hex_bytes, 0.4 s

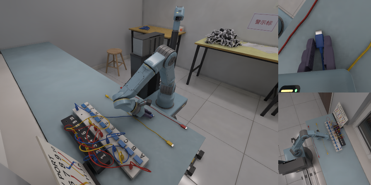R 69 541 493, 80 60 2, 3 0 -100, 19. Base. Camera 555, 1 60 80, 100 -2 0

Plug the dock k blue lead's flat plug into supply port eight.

7FC800801800800800E4A800800800
